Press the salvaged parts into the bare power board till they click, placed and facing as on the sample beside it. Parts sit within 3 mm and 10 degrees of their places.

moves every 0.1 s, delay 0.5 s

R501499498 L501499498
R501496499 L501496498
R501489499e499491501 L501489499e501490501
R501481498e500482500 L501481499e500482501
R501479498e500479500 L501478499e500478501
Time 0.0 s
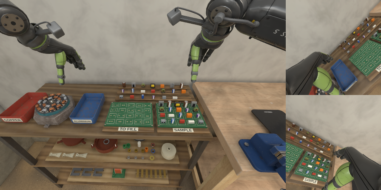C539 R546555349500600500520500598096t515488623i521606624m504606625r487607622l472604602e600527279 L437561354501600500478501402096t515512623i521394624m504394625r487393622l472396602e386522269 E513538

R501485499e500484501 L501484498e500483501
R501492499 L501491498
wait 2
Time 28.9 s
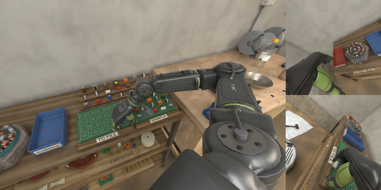C545 R481629328501600501409501458029t515517624i515578625m506544574r490540566l479539560e575568340 L362559248500600501567500425096t515512623i521394624m504394625r487393622l472396602e401520157 E458543

R495500500499460495500e449500507
R494500500499460491500e444501503
R494500499501460488500e440500499
R494501498504460487500e442497495
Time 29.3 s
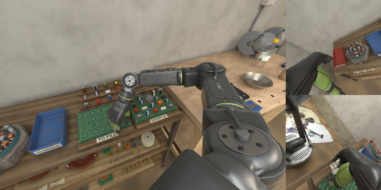C545 R479629328500600501449501414029t515517624i515578625m506544574r490540566l479539560e561571344 L362559248500600501567500425096t515512623i521394624m504394625r487393622l472396602e401520157 E458543

R494501497506460487500e443489492
R495500497508461487500e446475490
R496500498509461489500e448466487
R496501498511460491500e452461483
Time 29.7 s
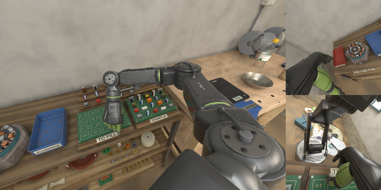C545 R477630328507600501506500400029t515517624i515578625m506544574r490540566l479539560e541572346 L362559248500600501567500425096t515512623i521394624m504394625r487393622l472396602e401520157 E458543

R497501498512460492500e460469481
R499502498513462494500
R500504497513464496500e476492485
R499502498513468498500
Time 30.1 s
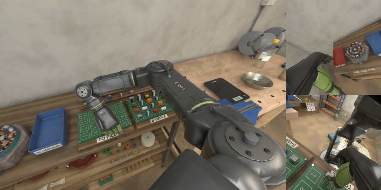C545 R475630328521596517561501421029t515517624i515578625m506544574r490540566l479539560e517567343 L362559247500600501567500425096t515512623i521394624m504394625r487393622l472396602e402520157 E458543

R500502498514472499500e484500489
R501502498513477500500
R501503498511482501500
R501503499508488501500
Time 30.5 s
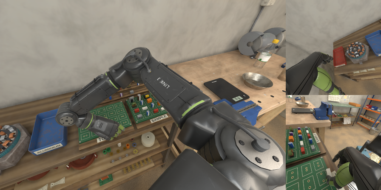C545 R473631329514588545595501469029t515517624i515578625m506544574r490540566l479539560e501555336 L362559248500600501567500425096t515512623i521394624m504394625r487393622l472396602e402520157 E458543

R501503499506493501500
R501501499503497501500
hold
hold
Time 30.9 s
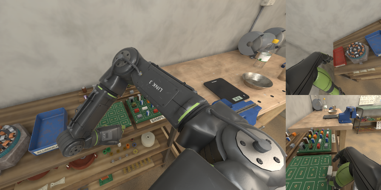C545 R472632329492577563599500512029t515517624i515578625m506544574r490540566l479539560e494554332 L362559248500600501567500425096t515512623i521394624m504394625r487393622l472396602e402520157 E458543

R502501502499500499500
R503502504
R503502503
R502501501
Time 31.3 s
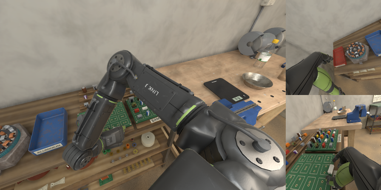C545 R471634329483571569597500524029t515517624i515578625m506544574r490540566l479539560e491555329 L362559248500600501567500425096t515512623i521394624m504394625r487393622l472396602e402520157 E458543

R502503500
R502505500
R501505500
R501503499
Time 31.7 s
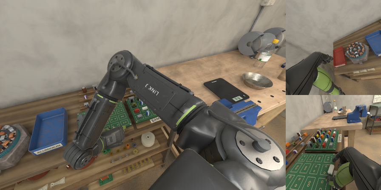C545 R472634330484571568597499524029t515517624i515578625m506544574r490540566l479539560e491555330 L362559248500600501567500425096t515512623i521394624m504394625r487393622l472396602e402520157 E458543

hold
R502500500t499500500
hold
hold
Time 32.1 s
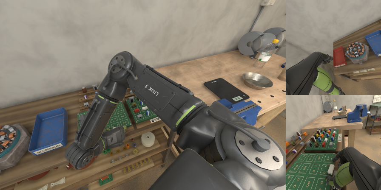C545 R472636330484571568597499524029t515517624i515578625m506544574r490540566l479539560e491556330 L362559248500600501567500425096t515512623i521394624m504394625r487393622l472396602e402520157 E458543

Rt499504500i500496500
hold
Rt499505500i500496500
Rt499504500i500496500
Rt499504500i500496500
Rt499504500i500496500
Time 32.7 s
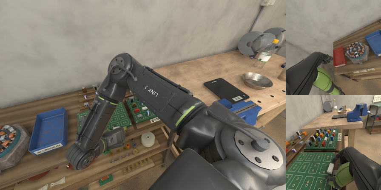C545 R472637330483571568597499524029t516516624i515578625m506544574r490540566l479539560e491557330 L362559248500600501567500425096t515512623i521394624m504394625r487393622l472396602e402520157 E458543

Rt499504500i500496500
Rt498504500
Rt498504500i499497500
Rt498505500i499497500
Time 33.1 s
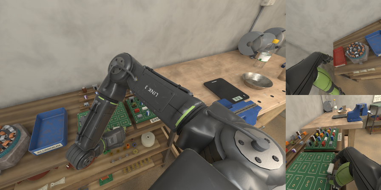C545 R472637330483572568597499524023t516520624i515573625m507544574r490540566l479539560e491557330 L362559248500600501567500425096t515512623i521394624m504394625r487393622l472396602e402520157 E458543

Rt499505500i500496500
Rt499503499i501498500
Rt499508498i501493498m500500499r500500498l500500499
Rt500513496i502488496m500500497r500500497l500500497
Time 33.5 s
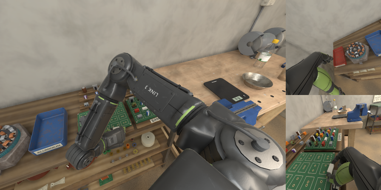C545 R472637330483571568597499524018t517523625i516568625m507544574r490540566l479539560e491557330 L362559248500600501567500425096t515512623i521394624m504394625r487393622l472396602e402520157 E458543

Rt499510498i501491498l501500497
Rt499506499i501495499m500500497r500500497
Rm500500497r500500497l501501498
Rm500500497l500500498
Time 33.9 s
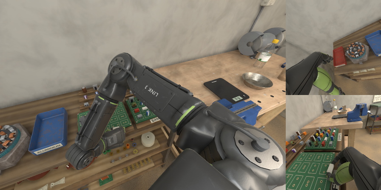C545 R472637330483571568597499524016t517525625i515567626m507544574r490540566l479539560e491557330 L362559248500600501567500425096t515512623i521394624m504394625r487393622l472396602e402520157 E458543

Rm500500497r500500497l500500498
Rm500500497l500500498
hold
Rm500500498r500501499l500501499
R501499500
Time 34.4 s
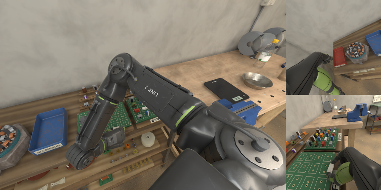C545 R472637330484571568597499524015t517526624i516567625m507544570r490540562l479540556e491557330 L362559248500600501567500425096t515512623i521394624m504394625r487393622l472396602e402520157 E458543

R501496500
R501491500r499501499
R501484500
R501478500500501500500
R502474502499502500500
R503475504498504499500
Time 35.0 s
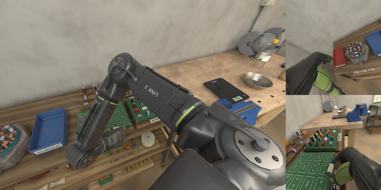C545 R472637330484572568597499524015t516526625i516567625m507544566r490541559l479541553e491557330 L362559248500600501567500425096t515512623i521394624m504394625r487393622l472396602e402520157 E458543

R503481506497507499500
R503488510495510499500
R504494514493514499500t501506499i500495499l500500499
R505497517491517500500
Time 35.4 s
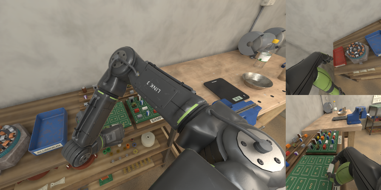C545 R472629330484572568597499524015t516526625i516567625m507544565r490542558l478541553e492552330 L362559248500600501567500425096t515512623i521394624m504394625r487393622l472396602e402520157 E458543

R506498520489521501500
R508498524488525502500
R510498528486528503500i501494498
R510499529486529504500t501508498i501492498m500500499r500501499
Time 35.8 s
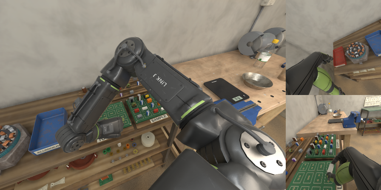C545 R473623333493576564599499512015t516526625i516567625m507544565r490542558l478541553e497547333 L362559248500600501567500425096t515512623i521394624m504394625r487393622l472396602e402520157 E458543

R507499519491519504500t502506499i501494499e513504506
Rt502508498i501493498l501501499
R501499499500500500500t501509498i501491498m500501499r500500499
Rt500505499i501495499
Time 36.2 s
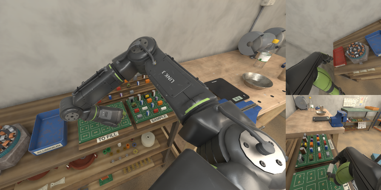C545 R476622342511586550598500478015t516526625i515567625m507544565r490542558l478541552e505548338 L362559248500600501567500425096t515512623i521394624m504394625r487393622l472396602e402520157 E458543

Rt499505499
R503499503499502501500m500500501r500500501l500500501
R507499515494515505500i500494499
R511499527488528509500
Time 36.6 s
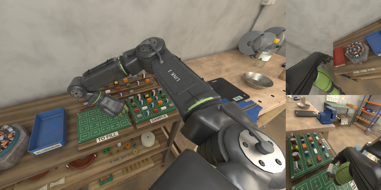C545 R478622347518592536590500457014t518526624i515567625m507544564r490543557l478541552e511549341 L362559247500600501567500425096t515512623i521394624m504394625r487393622l472396602e402520156 E458543

R514499534486534512500t500506499
R515500534487535514500t500507498i501492498r500500499e524511508
R516500533489535515500t501509498i502490498m500500499l500500499e526510506
R515499532492535516500t501510497i502489497r500501498e528510505
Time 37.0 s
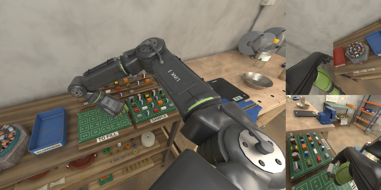C545 R478622348518592534589500454015t517526624i515567625m507545564r490542557l478542552e512550341 L362559248500600501567500425096t515512623i521394624m504394625r487393622l472396602e402520157 E458543

R516500530494535518500t501512497i502488496m500500498e533511506
R516499530497535519500t501513497i502487496e539509504
R516500530499535519500e544508501
R515500529501535519500t500511497i501490497e547506499
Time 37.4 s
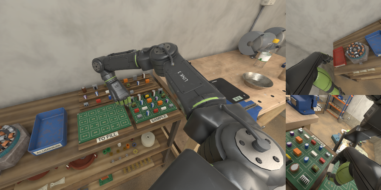C545 R482623361511599507555500417014t517526624i515567625m507545565r490542558l478542552e522555345 L362559248500600501567500425096t515512623i521394624m504394625r487393622l472396602e402521156 E458543

R515500528504534518500t500513497i501488497
R514500527507534518500i502487497
R513500525509534517500
R512500524510532516500t501513497
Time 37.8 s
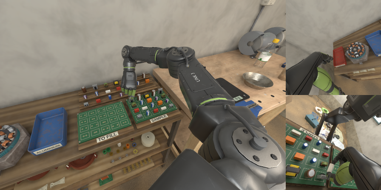C545 R487622375485599499505500400014t517526624i515566625m507545563r490543556l478542551e536559347 L362559247500600501567500425096t515512623i521394624m504394625r487393622l472396602e402520156 E458543

R509500521510529513500
R507500518510526511500
R505500515510522508500
R504500513510519506500e517496492
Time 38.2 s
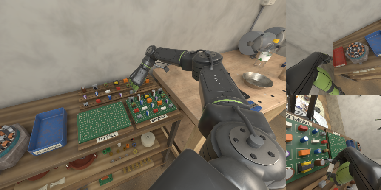C545 R492623388463591519455500411014t517527624i515566625m507545563r490543556l478542551e558561346 L362559247500600501567500425096t515512623i521394624m504394625r487393622l472396602e401520156 E458543

R503503510508515505500
R503506507506512504500t500511497i501489497
R502513504504508502500t500506498i500493498
R501519502503504501500t500505499i500495499m500500501
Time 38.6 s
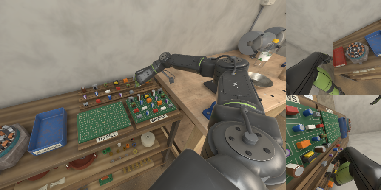C545 R496623399462580547422500438014t517527624i516566625m507545563r490543556l478542551e576563339 L362559248500600501567500425096t515512623i521394624m504394625r487393622l472396602e401520157 E458543

R500522501r500499501
R500521499m500500502l501500501
R500515498500500500500
R501508499e499509499
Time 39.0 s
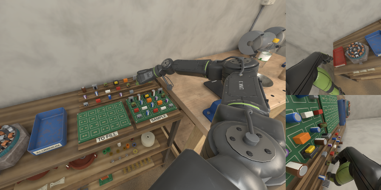C545 R498625404469572562410499456014t517526624i515566625m507545563r490543556l478542551e581562337 L362559248500600501567500425096t515512623i521394624m504394625r487393622l472396602e401520157 E458543

R501503499
hold
hold
hold
